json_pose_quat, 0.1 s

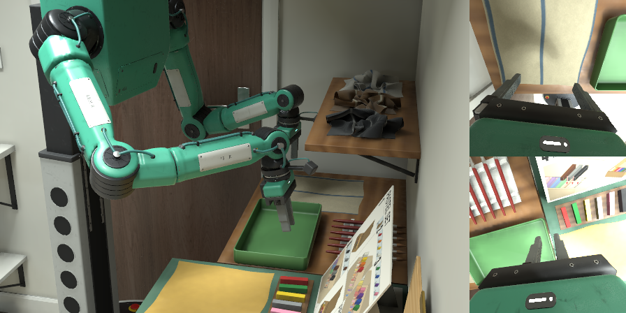R 635 -155 934, 22 2 -98, 9 -100 -1, 26. L 472 302 909, 0 0 -100, 0 -100 0, 110. Base. Camera 1088 -1464 1629, -39 85 -35, 91 41 -1
{"right": {"position": [0.635, -0.155, 0.934], "rotation": [0.008, -0.993, -0.042, -0.110], "gripper": 0.026}, "left": {"position": [0.472, 0.302, 0.909], "rotation": [0.000, -1.000, 0.000, 0.001], "gripper": 0.110}, "base": [0.000, 0.000, 0.000]}

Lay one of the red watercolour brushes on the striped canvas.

{"right": {"position": [0.636, -0.127, 0.915], "rotation": [0.013, -0.986, -0.059, -0.154]}}
